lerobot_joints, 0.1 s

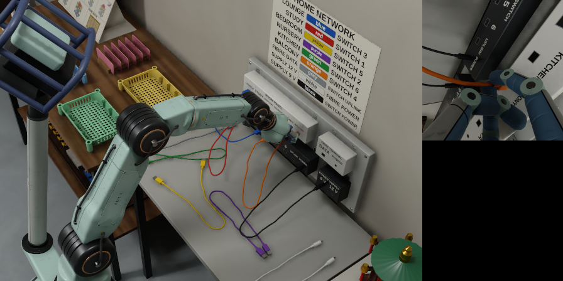R joints 0 14 86 0 30 0, 651 2 224, 61 0 -79, 79 1 61, 13, tips 0 28 102, 8 0 145, -7 0 145. Torso joints 114. Base. Camera -269 -919 1465, 40 59 -70, 83 -56 1
{"j1.pos": -0.2, "j2.pos": 13.7, "j3.pos": 86.4, "j4.pos": -0.1, "j5.pos": 30.0, "j6.pos": -0.4, "grip.pos": 9, "thumb_x.pos": 0.0, "thumb_y.pos": 28.3, "thumb_z.pos": 102.1, "index_x.pos": 7.6, "index_y.pos": -0.3, "index_z.pos": 145.2, "middle_x.pos": -7.4, "middle_y.pos": 0.0, "middle_z.pos": 145.1, "t1.pos": 114.0, "forward.pos": 0.0, "left.pos": 0.0, "turn_left.pos": 0.0}

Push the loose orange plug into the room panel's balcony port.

{"j1.pos": -0.1, "j2.pos": 14.5, "j3.pos": 84.9, "j4.pos": 0.2, "j5.pos": 30.6, "j6.pos": -0.7, "grip.pos": 5, "thumb_x.pos": 0.0, "thumb_y.pos": 28.5, "thumb_z.pos": 101.9, "index_x.pos": -0.4, "index_y.pos": 4.7, "index_z.pos": 142.2, "middle_x.pos": 0.6, "middle_y.pos": 3.9, "middle_z.pos": 142.1, "t1.pos": 114.0, "forward.pos": 0.1, "left.pos": 0.0, "turn_left.pos": 0.0}
